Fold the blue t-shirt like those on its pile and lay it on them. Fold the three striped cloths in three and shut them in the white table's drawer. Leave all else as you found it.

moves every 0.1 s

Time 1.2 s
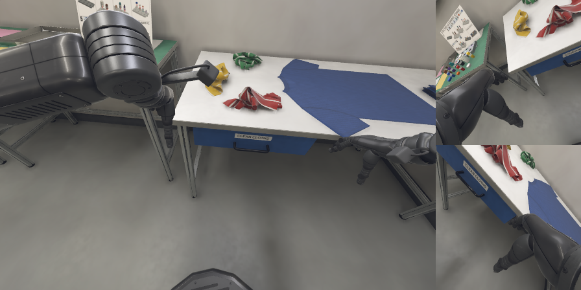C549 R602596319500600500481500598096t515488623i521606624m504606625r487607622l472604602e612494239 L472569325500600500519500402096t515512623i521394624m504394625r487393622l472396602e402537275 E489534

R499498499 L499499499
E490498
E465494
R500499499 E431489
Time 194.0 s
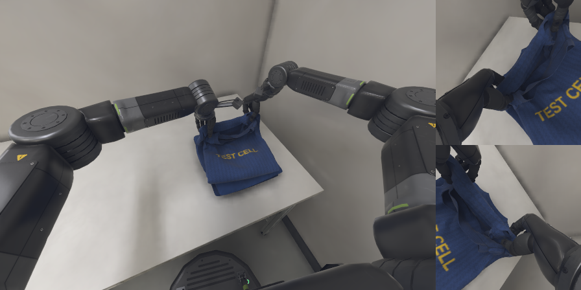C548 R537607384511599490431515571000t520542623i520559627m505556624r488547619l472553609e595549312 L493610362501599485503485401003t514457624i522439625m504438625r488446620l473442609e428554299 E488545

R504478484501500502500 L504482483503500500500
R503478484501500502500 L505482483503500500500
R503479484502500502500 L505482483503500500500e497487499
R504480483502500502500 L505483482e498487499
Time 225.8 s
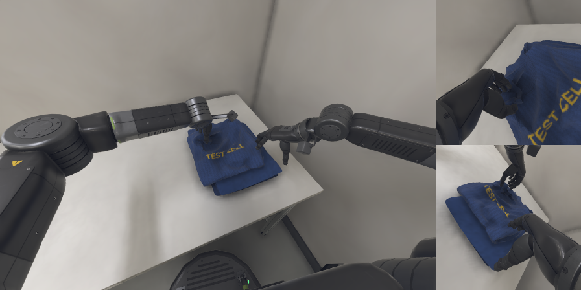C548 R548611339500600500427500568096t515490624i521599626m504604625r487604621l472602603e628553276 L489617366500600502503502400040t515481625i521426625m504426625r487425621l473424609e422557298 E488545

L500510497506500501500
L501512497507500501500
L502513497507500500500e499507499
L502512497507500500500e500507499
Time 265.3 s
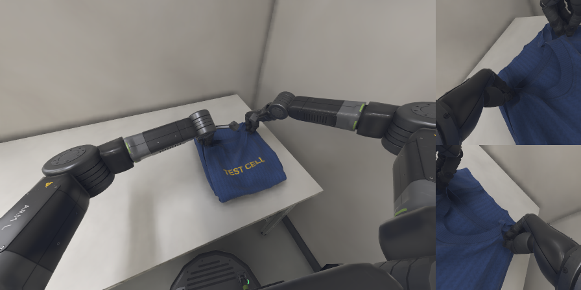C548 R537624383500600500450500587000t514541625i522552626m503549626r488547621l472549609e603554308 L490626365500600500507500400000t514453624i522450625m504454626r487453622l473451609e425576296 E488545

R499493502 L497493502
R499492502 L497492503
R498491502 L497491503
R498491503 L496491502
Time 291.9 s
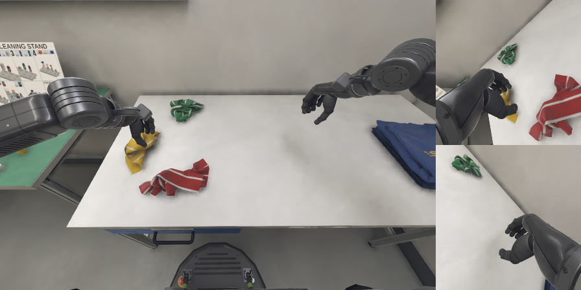C550 R575582349500600500473500596040t515519624i521574625m504574626r488575622l473576609e630541264 L443592334500600500493500400040t515481624i521426625m504426625r487425621l473423609e372554271 E499547

hold
hold
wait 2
R494502499500496500500 L502501498500499500500
R487505499500492500500 L504504496
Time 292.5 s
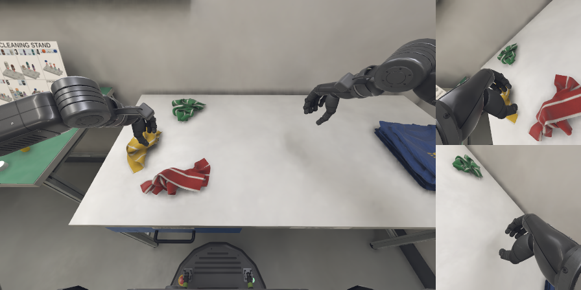C550 R575582348500600500472500596040t515519624i521574625m504574626r488575622l473576609e630541263 L444592335500600500492500400040t515481624i521426625m504426625r487425621l473423609e373554273 E500547

R480508499500488500500 L506507493501498500500
R474511499500484500500 L507508492501496500500
R471512499500482500500 L508509492501496500500
R471512499500482500500 L509510492501496500500
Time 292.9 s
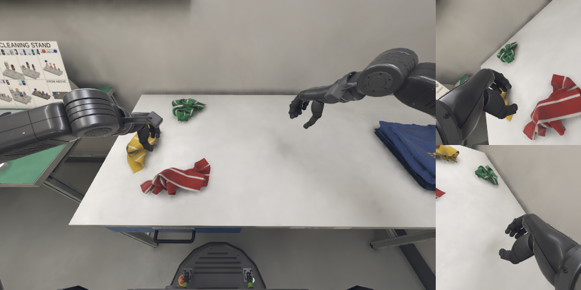C550 R565587348500600500452500588040t515519624i521574625m504574626r488575622l473576609e628541268 L447596332500600501497501400040t515481624i521426625m504426625r487425621l473423609e374555275 E500547

R471512499500482500500 L509510491501496500500
R472513499500482500500 L509509491501496500500
R471512498500482501500e490502518 L509509491501497500500
R471512498500483501500e489499518 L509510491500497500500
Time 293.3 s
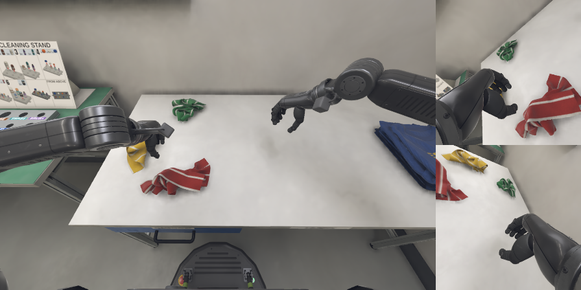C550 R553593348500600500430500571040t515519624i521574625m504574626r488575622l473576609e624543275 L452600329500600502502502400040t515481624i521426625m504426625r487425621l473423609e376558278 E500547

R472512499500483500500e488501518 L508510492500496500500
R472512499500482500500 L508509491501496500500
R471512499500482500500 L508509491501496500500
R471512498500482500500 L509509491501496500500
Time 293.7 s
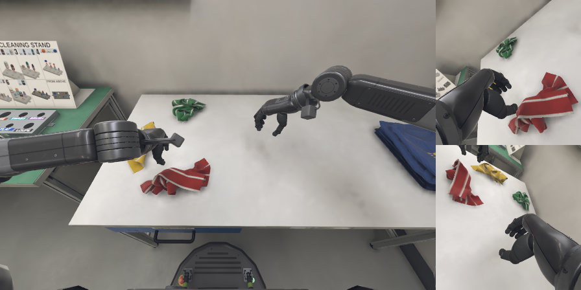C550 R541598348500600500414501551040t515519624i521574625m504574626r488575622l473576609e618544284 L455605325500600503508503400040t515481624i521426625m504426625r487425621l473423609e379560282 E500547

R472512498500482500500 L509509491501496500500
R472512499500483501500 L509510491501497500500
R472512499501483501500 L509510492501497500500
R472512498501482500500 L509509491500496500500
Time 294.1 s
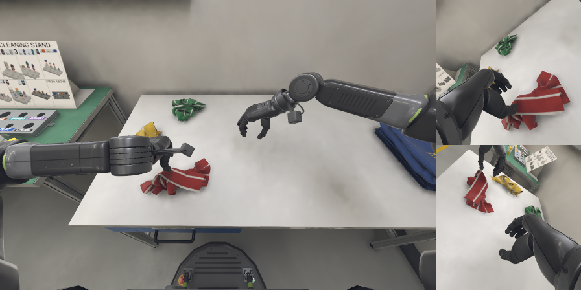C550 R530603347500600500404500530040t515519624i521574625m504574626r488575622l473576609e610549293 L459609322500600505513505401040t515481624i521426625m504426625r487425621l473423609e384564286 E500547

R472512498500482500500e476508520 L509509491500496500500
R471512499500482500500 L509509491501496501500
R471512498500482500500 L509510491501496501500
R471512498500483500500 L509510491501496500500
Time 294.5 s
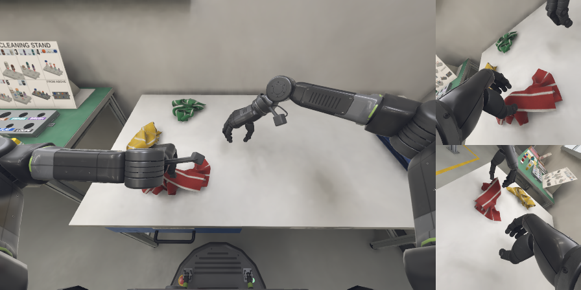C550 R516610347500600500400500500040t515519624i521574625m504574626r488575622l473576609e599553301 L463614318499600505519506402040t515481624i521426625m504426625r487425621l473423609e389568291 E500547

R472512499500483500500 L509509491501497500500e512507509
R472512499500482500500 L509509491501497500500
R472512498500482500500 L509509492501496500500
R473513498500483500500 L509510492501496500500
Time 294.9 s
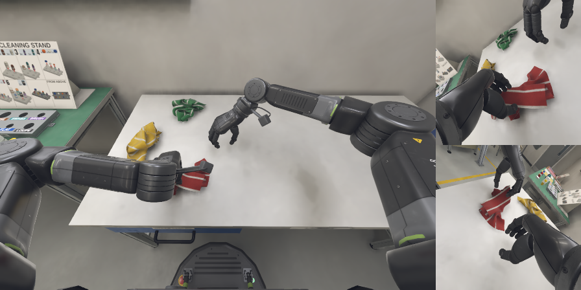C550 R504616347501600499404500473040t515519624i521574625m504574626r488575622l473576609e585559308 L467618315499600507525507403040t515481624i521426625m504426625r487425621l473423609e395572294 E500547

R478513497501487501500e473508509 L509511493501497500500
R483514495501489500500 L510512495501497501500
R486514495501491500500 L511512496502497501500
R486514495500491500500 L511512496502498501500
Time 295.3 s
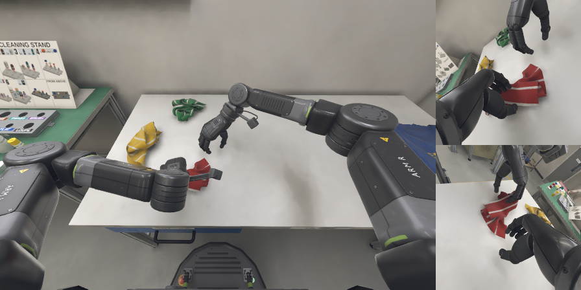C550 R496622345500600500410500457040t515519624i521574625m504574626r488575622l473576609e575562311 L471624313497600509529509405040t515481624i521426625m504426625r487425621l473423609e402578297 E500547

R486515495500491500500 L510512496502498500500
R485514495500491500500 L510512496502497501500
R485515495500491500500 L510512496502497501500e517508506
R486514496500491500500 L510512496502498501500e516500508
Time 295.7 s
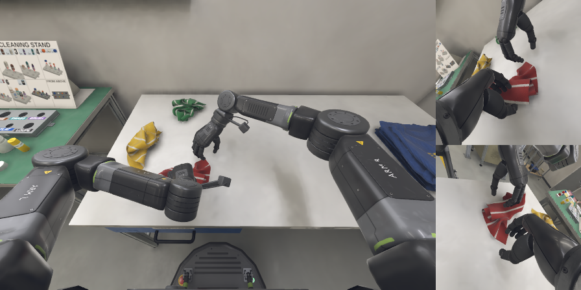C550 R489629344500600500417500445040t515519624i521574625m504574626r488575622l473576609e565567312 L475629312496599511533512406040t515481624i521426625m504426625r487425621l473423609e409583299 E500547

R489511496500493500500 L508509497502498500500e514496508
R492507496501495500500 L506506498e511496507
R496504497 L503503498e506497504
hold
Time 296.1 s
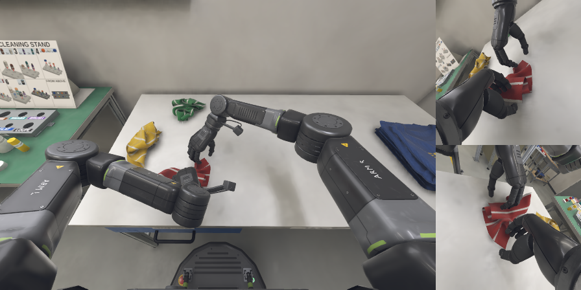C550 R485632342500600500421500438040t515519624i521574625m504574626r488575622l473576609e560569312 L477632311496599513534514407040t515481624i521426625m504426625r487425621l473423609e413581302 E500547

L501499499
hold
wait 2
R502499500 L501499499
R503499500 L502499499
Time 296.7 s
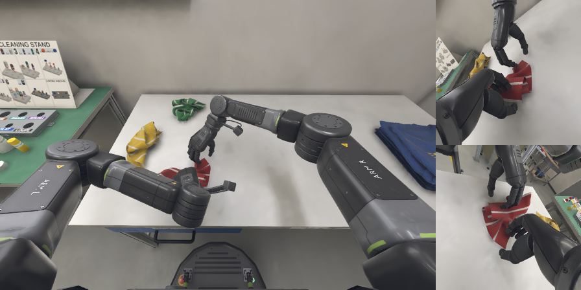C550 R486632343500600500421501438040t515519624i521574625m504574626r488575622l473576609e560569312 L478633311496599513534514407040t515481624i521426625m504426625r487425621l473423609e413581302 E500547

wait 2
L501499499
hold
R500500499 L500500499
R500502499 L500501499
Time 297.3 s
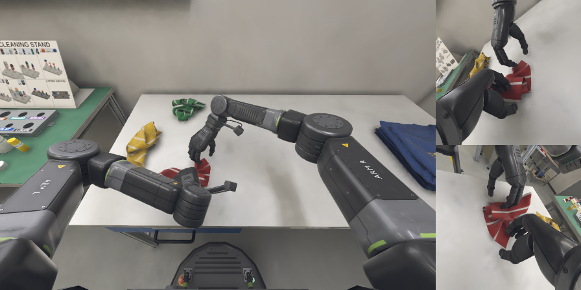C550 R486633343500600500421501438040t515519624i521574625m504574626r488575622l473576609e560569312 L478633311496599513534514407040t515481624i521426625m504426625r487425621l473423609e414581302 E500547

R501504499 L500503498
R501507499 L501506498
R501508499 L501507498
R500509499 L501507497
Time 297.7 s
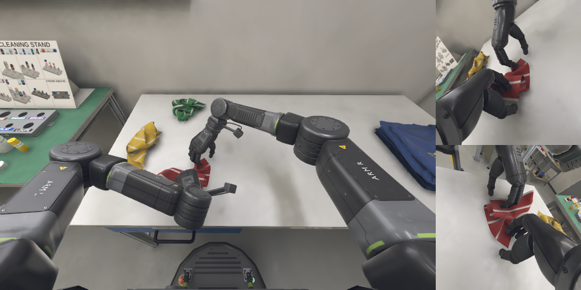C550 R486636342500600500421500438040t515519624i521574625m504574626r488575622l473576609e559571311 L478635311496599513534514407040t515481624i521426625m504426625r487425621l473423609e414583301 E500547

R500508499 L501506497
R500506499 L501505498
R501506500500500500500 L500505499
hold
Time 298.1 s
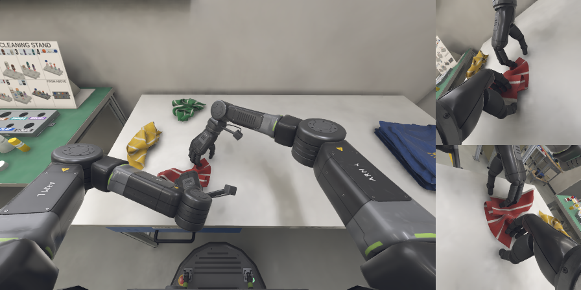C550 R486637343500600500421500438039t515519624i521573625m504573625r488575622l473576609e558573312 L478637311496599513534514407038t514478624i521426625m504426625r487425621l473423609e414584302 E500547

Rm500502501
Ri500502501 Lt501503501
Lt501504501
Rt500505500i500497501m500497501r500496500l500495500 Lt501498500i500503500m500504500r500504500l500504500
Ri500495500m500496500r500495500 Li500504500m500505500r500505500
Rt500505500i500494500m500495500r500495500l500495500 Lt501497500i500504500l500505500
